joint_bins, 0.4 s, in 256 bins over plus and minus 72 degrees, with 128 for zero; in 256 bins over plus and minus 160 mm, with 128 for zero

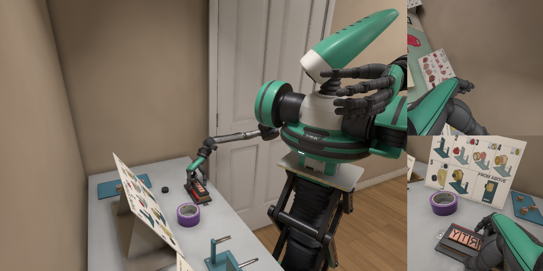R joints -46 16 47 117 73 -55 -11, 231 -452 48, 15 40 -91, 93 -37 0, 38, tips 15 10 124, 15 83 125, 7 44 74, -10 41 65, -22 40 58. L joints 74 62 -25 135 -119 75 -40, 426 130 634, 54 -84 -9, -82 -55 18, 96, tips 15 12 123, 21 -106 124, 4 -106 125, -13 -107 122, -28 -104 102. Torso joints 354. Base. Camera 929 277 718, -66 -65 -38, -70 72 -1

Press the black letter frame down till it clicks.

127 129 130 131 128 126 131 101 128 128 128 128 128 128 128 128 128 128 127 128 129 128 129 128 128 128 128 128 128 128 255 128 128 128 128 128 128 128 128 128 128 128 128 128 128 128 128 128 128 128
